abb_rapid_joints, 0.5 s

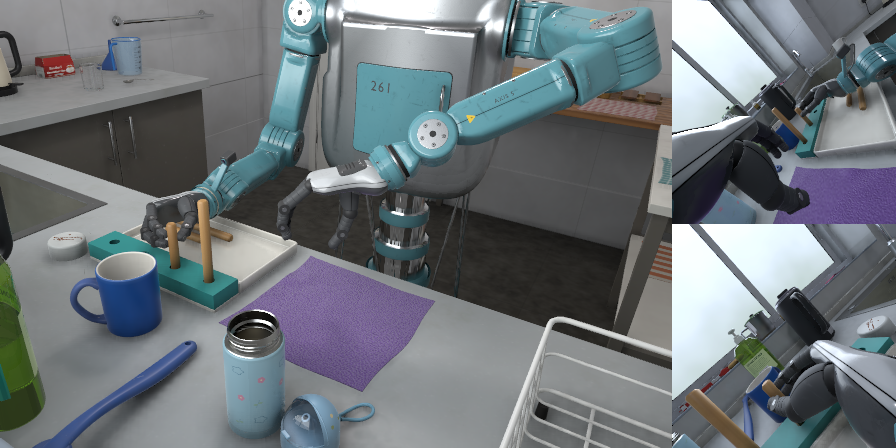R joints 11 10 -6 93 -25 -8 121, 608 -223 85, 78 62 -6, 63 -78 4, 10, tips 15 32 124, 21 57 125, 4 56 126. L joints 102 27 -118 93 59 -9 38, 558 -3 115, 17 -29 -94, -51 79 -34, 60, tips 15 -9 125, 21 -85 125, 4 -84 125. Torso joints 299. Base. Camera 1188 282 479, -83 -33 -45, -38 92 4
T_ROB_R: MoveAbsJ [10.7,9.8,-5.7,92.9,-24.9,-7.7,120.9], vmax, fine, tool0;
T_ROB_R: g_MoveTo 9.8;
T_ROB_R: Set_thumb [15.0,31.6,124.4];
T_ROB_R: Set_index [20.8,56.6,125.1];
T_ROB_R: Set_middle [4.4,56.2,125.8];
T_ROB_L: MoveAbsJ [102.0,27.2,-118.2,92.6,59.1,-8.6,37.7], vmax, fine, tool0;
T_ROB_L: g_MoveTo 60.2;
T_ROB_L: Set_thumb [15.2,-9.3,124.5];
T_ROB_L: Set_index [21.1,-84.5,125.5];
T_ROB_L: Set_middle [4.1,-84.3,125.4];
Set_torso [299.0];
Set_base [0.0,0.0,0.0];

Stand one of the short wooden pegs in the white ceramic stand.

T_ROB_R: MoveAbsJ [10.7,7.6,-3.9,89.2,-25.9,-3.6,119.8], vmax, fine, tool0;
T_ROB_R: g_MoveTo 0.0;
T_ROB_R: Set_thumb [15.4,45.7,119.9];
T_ROB_R: Set_index [20.1,48.7,122.7];
T_ROB_R: Set_middle [4.7,51.3,123.5];
T_ROB_L: MoveAbsJ [102.1,27.0,-118.4,92.5,59.3,-8.5,37.7], vmax, fine, tool0;
T_ROB_L: g_MoveTo 60.1;
T_ROB_L: Set_thumb [15.4,-9.0,124.5];
T_ROB_L: Set_index [21.1,-84.4,124.7];
T_ROB_L: Set_middle [4.1,-83.7,125.3];
